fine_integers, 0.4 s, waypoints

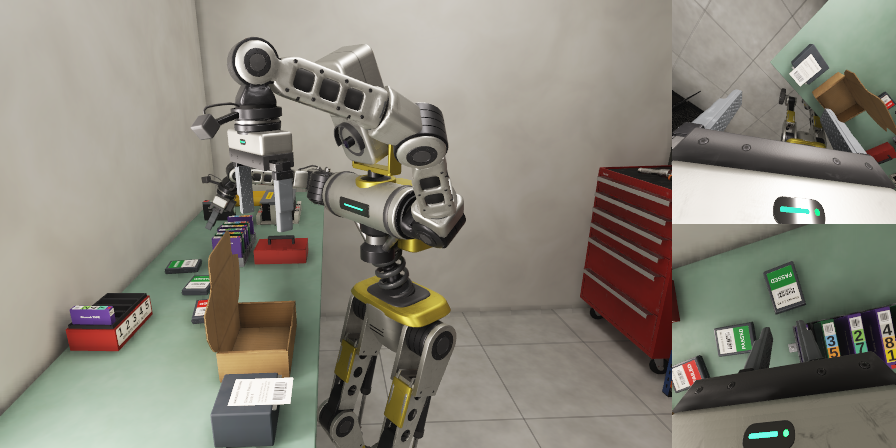R 263 -626 169, 41 -29 -86, -58 -81 0, 34. L 490 277 452, 0 0 -100, 0 -100 0, 110. Base. Camera 771 859 635, -55 -78 -30, -81 58 -3
26322,-62585,16936,27538,-8838,7448,3415,48971,27656,45215,-31401,-5,-29,11000,0,0,0

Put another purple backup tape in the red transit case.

17181,-68979,15867,27588,-8719,7462,3415,48981,27650,45208,-31396,-3,-33,11000,-30,-7,1
